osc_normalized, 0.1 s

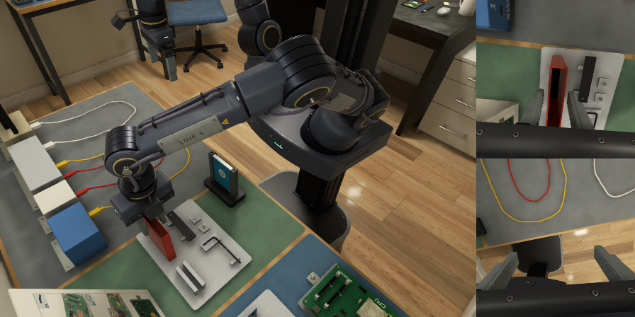R 394 -207 237, 0 0 -100, 0 -100 0, 110. L 614 148 100, 0 0 -100, -99 -14 0, 34. Base. Camera 671 565 699, -39 -57 -72, -82 57 -1

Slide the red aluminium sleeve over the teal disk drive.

[0.000, 0.000, 0.000, 0.000, 0.000, 0.000, -1.00, 0.000, 0.000, 0.000, 0.000, 0.000, 0.000, 1.00, 0.000, 0.000, 0.000]
